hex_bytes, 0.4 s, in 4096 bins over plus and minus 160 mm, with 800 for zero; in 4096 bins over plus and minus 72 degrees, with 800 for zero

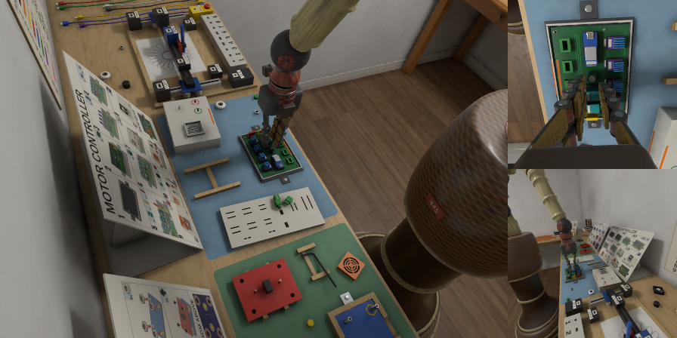R 116 706 607, -1 100 0, -92 0 -39, 17. Base. Camera 755, 8 81 58, 99 -10 0

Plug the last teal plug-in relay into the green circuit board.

8187DD890800800800EC9800800800
